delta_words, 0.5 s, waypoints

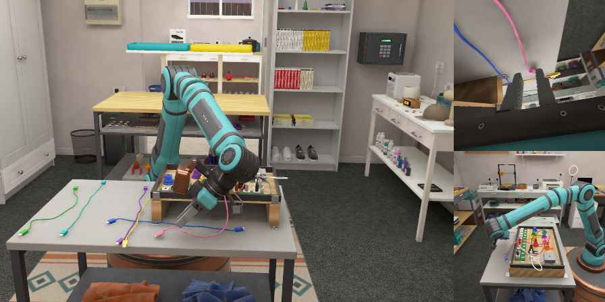R -111 518 1061, -67 74 2, -4 0 -100, 21. Camera 568, 1 29 96, 100 -2 0

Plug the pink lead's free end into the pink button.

R left 4 up 32 away 3 tipaway 3 ccw 32 tipright 11
